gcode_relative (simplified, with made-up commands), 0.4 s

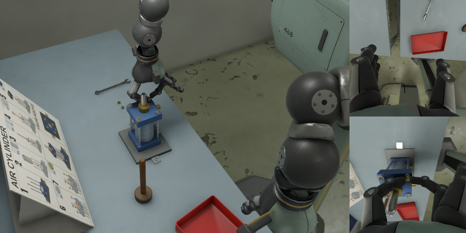R 489 -194 156, -1 1 -100, -100 -5 0, 9, tips 0 -14 129, 23 100 131, 0 12 131, -23 99 132. L 537 401 340, 0 0 -100, 0 -100 0, 126, tips 0 76 145, 23 -74 147, 0 -74 147, -23 -74 147. Base. Camera 866 606 996, -35 -60 -72, -88 47 4

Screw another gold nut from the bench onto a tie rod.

T1 G91 G1 X0.0 Y0.0 Z0.0 A0.0 B0.0 C0.0 S0.6
T1 M100 (thumb) 0.0 4.8 -0.1
T1 M100 (index) 0.0 0.9 -1.0
T1 M100 (middle) 0.0 -5.9 0.0
